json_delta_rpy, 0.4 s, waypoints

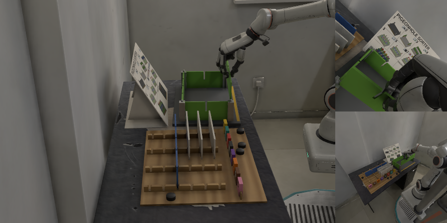R 520 -175 193, 10 -14 -99, 99 14 8, 0, tips 20 56 176, 33 78 178, 8 77 178, -14 60 79, -31 60 72. Base. Camera 462 1778 941, 16 -89 -43, -99 -16 -3

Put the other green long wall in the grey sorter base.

{"arm": {"position": {"x": -0.1, "y": -1.8, "z": -11.0}, "rotation": {"roll": 1.2, "pitch": 0.0, "yaw": 0.0}, "thumb": {"thumb_x": 2.3, "thumb_y": 26.0, "thumb_z": -10.0}, "index": {"index_x": -2.2, "index_y": -11.6, "index_z": -4.3}, "middle": {"middle_x": -0.3, "middle_y": -14.4, "middle_z": -7.5}, "ring": {"ring_x": -0.2, "ring_y": 0.3, "ring_z": -0.2}, "little": {"little_x": 0.5, "little_y": 0.0, "little_z": -0.2}}, "base": {"forward": -0.1, "left": 0.0, "turn_left": 0.0}}
